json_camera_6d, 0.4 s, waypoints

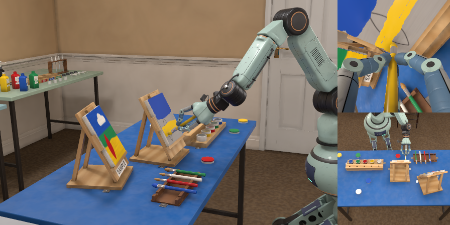R 49 54 1561, -74 49 46, 55 83 0, 6, tips 0 -12 146, 10 4 145, -9 4 145. Base. Camera 608, -1 -97 -25
{"arm": {"position": [0.049, 0.054, 1.561], "rotation": [0.381, -0.253, 0.889, 0.554, 0.832, 0.000], "gripper": 0.006, "thumb": [0.000, -0.012, 0.146], "index": [0.010, 0.004, 0.145], "middle": [-0.009, 0.004, 0.145]}, "base": [0.000, 0.000, 0.000]}

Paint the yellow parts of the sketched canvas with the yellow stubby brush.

{"arm": {"position": [0.067, 0.040, 1.610], "rotation": [0.382, -0.253, 0.889, 0.555, 0.832, -0.002], "gripper": 0.000, "thumb": [0.000, 0.008, 0.133], "index": [-0.004, -0.010, 0.133], "middle": [0.002, -0.007, 0.136]}, "base": [0.000, 0.000, 0.000]}
